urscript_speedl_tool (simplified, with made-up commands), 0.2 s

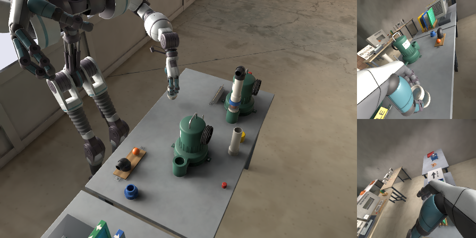R -242 340 573, 82 51 -25, -43 28 -86, 119, tips 21 -14 152, 30 130 154, 6 130 155. L -24 1012 1289, 0 100 0, -29 0 96, 41, tips 22 -28 153, 34 -89 154, 9 -90 154. Base. Camera 1125, 1 70 72, 100 -1 0

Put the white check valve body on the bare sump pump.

right: speedl(in_tool([0.000, 0.000, 0.000, 0.00, 0.00, 0.00]), a=5)
right: rq_move(0)
right: set_thumb([0.000, 0.000, 0.000])
right: set_index([0.000, 0.000, 0.000])
right: set_middle([0.000, 0.000, 0.000])
left: speedl(in_tool([0.111, -0.173, -0.020, -0.01, -0.02, 0.17]), a=5)
left: rq_move(198)
left: set_thumb([0.000, 0.000, 0.000])
left: set_index([0.000, 0.000, 0.000])
left: set_middle([0.000, 0.000, 0.000])
set_base([0.000, 0.000, 0.00])
